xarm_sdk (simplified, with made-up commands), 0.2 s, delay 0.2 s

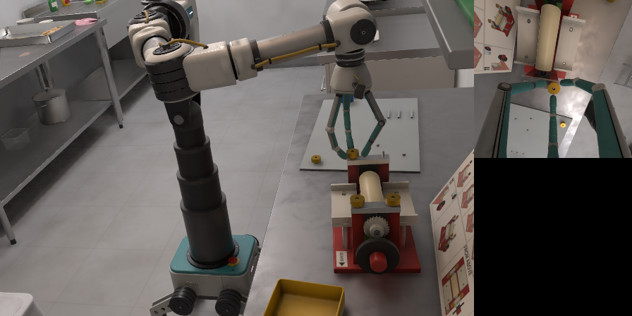R 543 -413 175, 0 0 -100, -96 27 0, 35, tips 0 -24 200, 21 12 199, -20 12 199. Base. Camera 590 -1459 727, -26 85 -46, 97 22 -13
arm.set_servo_cartesian([543.2, -413.4, 174.7, -180.0, -0.2, -105.9])
arm.set_gripper_position(169)
arm.move_thumb(0.0, -23.6, 199.6)
arm.move_index(20.8, 12.3, 199.3)
arm.move_middle(-20.2, 12.1, 199.1)
base.move(0.0, 0.0, 0.0)

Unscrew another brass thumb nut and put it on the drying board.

arm.set_servo_cartesian([542.2, -414.3, 174.8, -180.2, -0.1, -166.3])
arm.set_gripper_position(170)
arm.move_thumb(0.0, -23.4, 199.6)
arm.move_index(20.4, 12.8, 199.2)
arm.move_middle(-20.2, 12.2, 199.0)
base.move(0.1, 0.0, 0.0)
